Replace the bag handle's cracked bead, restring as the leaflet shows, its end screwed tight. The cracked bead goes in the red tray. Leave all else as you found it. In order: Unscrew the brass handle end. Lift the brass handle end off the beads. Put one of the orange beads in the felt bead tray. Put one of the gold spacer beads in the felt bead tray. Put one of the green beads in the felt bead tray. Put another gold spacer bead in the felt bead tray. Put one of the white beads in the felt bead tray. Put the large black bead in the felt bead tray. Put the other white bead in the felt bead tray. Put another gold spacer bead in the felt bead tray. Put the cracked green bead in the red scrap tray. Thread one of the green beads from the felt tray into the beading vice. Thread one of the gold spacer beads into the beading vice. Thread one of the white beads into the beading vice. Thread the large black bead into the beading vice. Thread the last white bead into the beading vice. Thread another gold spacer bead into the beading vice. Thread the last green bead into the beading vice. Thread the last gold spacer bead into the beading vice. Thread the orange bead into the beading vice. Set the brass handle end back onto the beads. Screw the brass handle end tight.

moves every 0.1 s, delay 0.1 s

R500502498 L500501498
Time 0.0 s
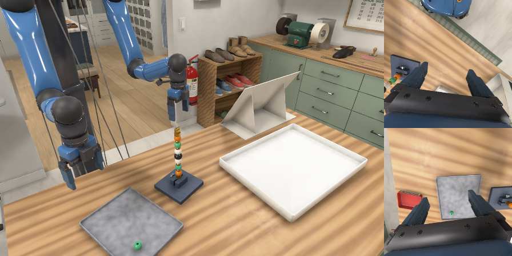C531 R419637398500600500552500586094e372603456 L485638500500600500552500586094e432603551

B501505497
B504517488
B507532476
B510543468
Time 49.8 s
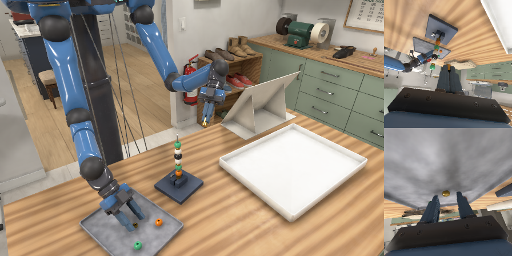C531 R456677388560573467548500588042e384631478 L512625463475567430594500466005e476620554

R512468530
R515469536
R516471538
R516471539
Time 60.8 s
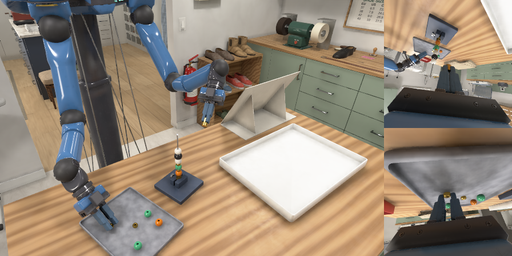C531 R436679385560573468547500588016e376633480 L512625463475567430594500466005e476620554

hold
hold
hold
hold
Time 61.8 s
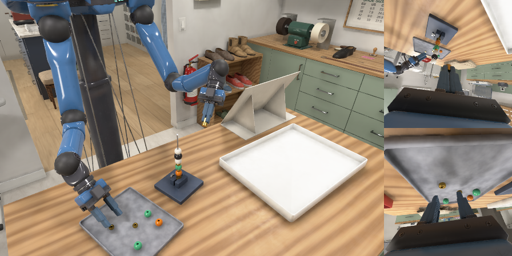C531 R438671388560573467548500588042e376634481 L512625462475567430594500466005e476620554

R528475538
R529477539
R529478539
R529477539
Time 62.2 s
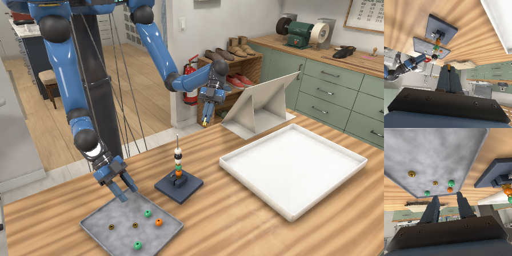C531 R450660405560573467548500588042e377637490 L512625463475567430594500466005e476620554

R529477539
R529478539
R529477539
R529477539
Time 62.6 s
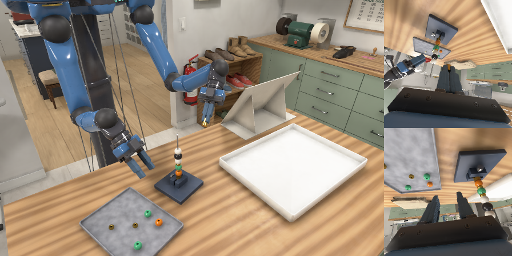C531 R463650422560573467548500588042e379638497 L512625463475567430594500466005e476620554

R531478537
R533479532
R537484517
R538490502
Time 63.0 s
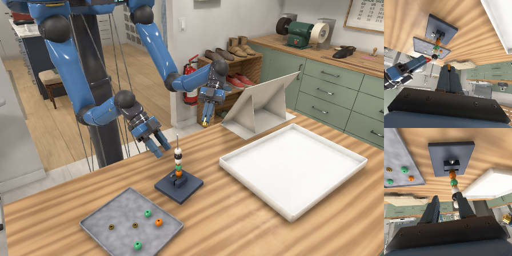C531 R477641437560573467548500588042e384637498 L512625463475567430594500466005e476620554

R530496495
R519499493500500500476
R509499495
R502499498
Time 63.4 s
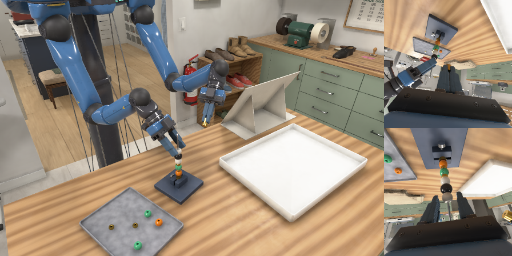C531 R489640435559574467548500588042e394633494 L512625463475567430594500466005e476620554

R500499500
hold
hold
hold
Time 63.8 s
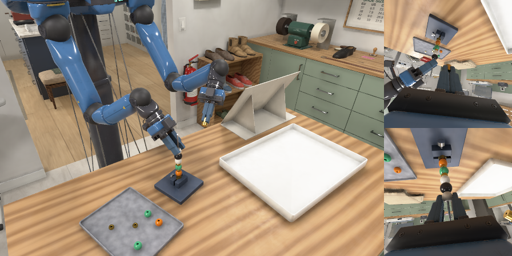C531 R489639435560573467548500588023e395633493 L512625463475567430594500466005e476620554

R500500499500500499492
hold
R499499500500500500500
hold
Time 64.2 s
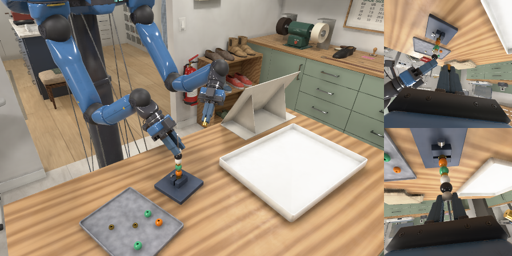C531 R489639435560573467548500588023e395633494 L512625463475567430594500466005e476620554

hold
hold
R500491501
R500480501
R500468500
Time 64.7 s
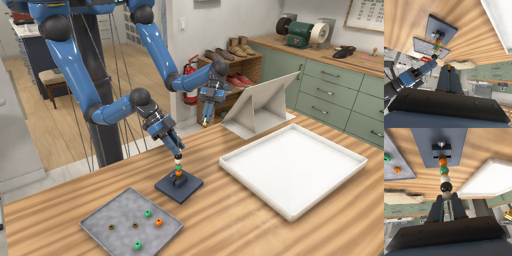C531 R489638435560573467548500588023e395633493 L512625463475567430594500466005e476620554

R500458500
R500454500
R497457498
R484475487
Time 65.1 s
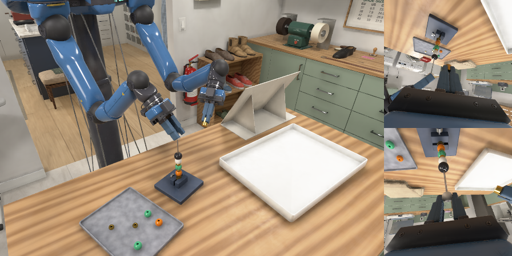C531 R489621435560573467548500588023e402629488 L512625463475567430594500466005e476620554

R471496475
R467517471
R468530472
R470537475
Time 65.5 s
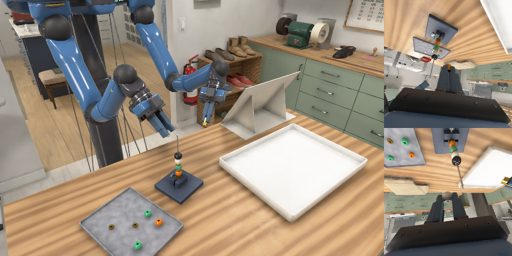C531 R479618426560573468548500588023e399628484 L512625463475567430594500466005e476620554

R472539477
R473540477
R474540477
R473540477
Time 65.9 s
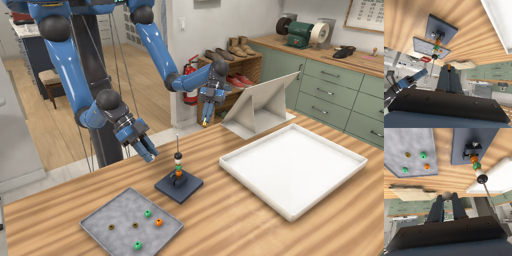C531 R467635415560573468548500588023e387633486 L512625463475567430594500466005e476620554

R472540477
R472540477
R473539478
R476539480
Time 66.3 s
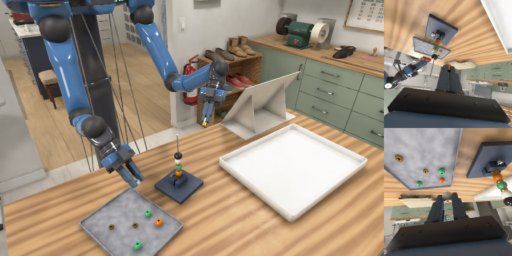C531 R455653404560573468548500588023e380635488 L512625463475567430594500466005e476620554

R479540482
R485539488
R491535493
R496525497
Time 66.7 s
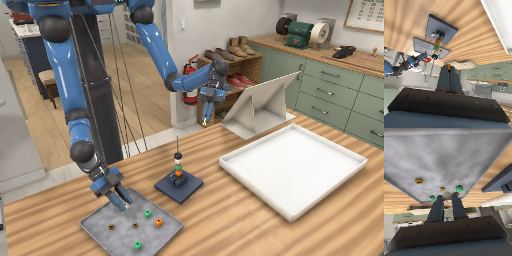C531 R446671397560573468548500588023e377636488 L512625463475567430594500466005e476620554

R499514500500500500519
R500506501
R500502500
R500500500
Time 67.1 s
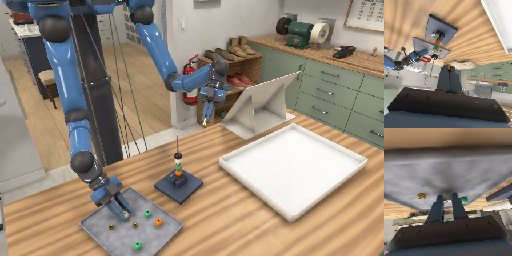C531 R445679396560573468548500588023e377636488 L512625463475567430594500466005e476620554

hold
hold
hold
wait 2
R502486503
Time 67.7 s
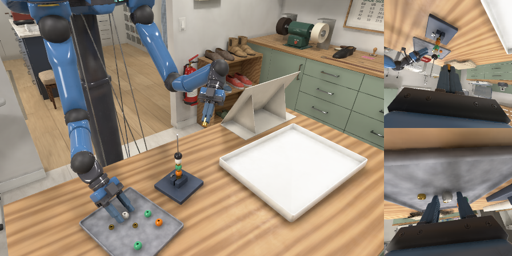C531 R445679396560573468548500588042e377636488 L512625463475567430594500466005e476620554

R505473508
R514470520
R522473531
R526475537
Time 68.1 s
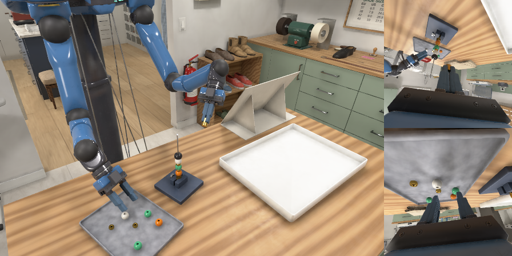C531 R449668402560573468548500588042e377637490 L512625463475567430594500466005e476620554

R527477538
R528479538
R528478537
R527478538
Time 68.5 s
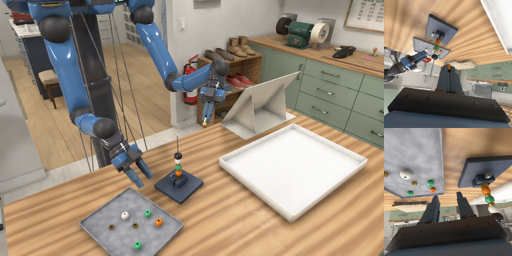C531 R461658419560573467548500588042e377638497 L512625463475567430594500466005e476620554

R527478538
R530479536
R533480530
R536485515
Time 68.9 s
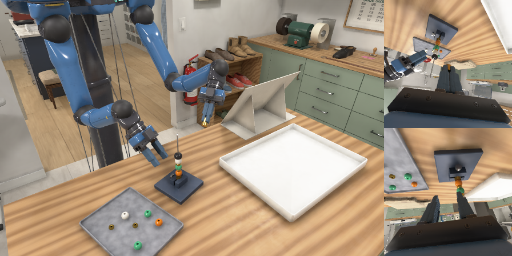C531 R474649435560573467548500588042e380638500 L512625463475567430594500466005e476620554

R537491501
R528496494
R517499493500500500481
R508499495
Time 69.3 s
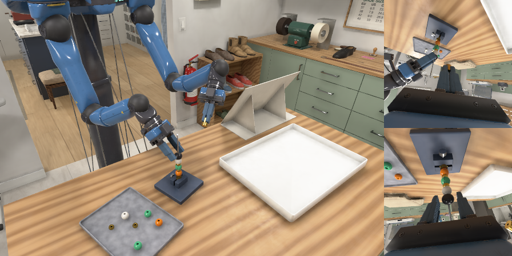C531 R488646436560573467548500588042e391635496 L512625463475567430594500466005e476620554

R502499498
hold
R500499500
hold
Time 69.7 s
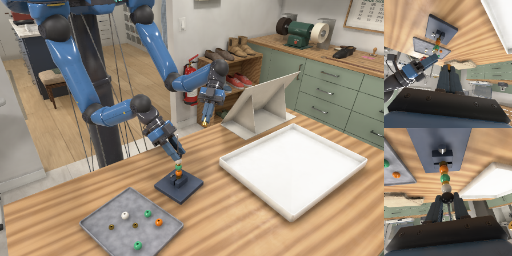C531 R489645435560573467548500588028e393634495 L512625463475567430594500466005e476620554

R500500500500500500492
hold
hold
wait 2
R500492500
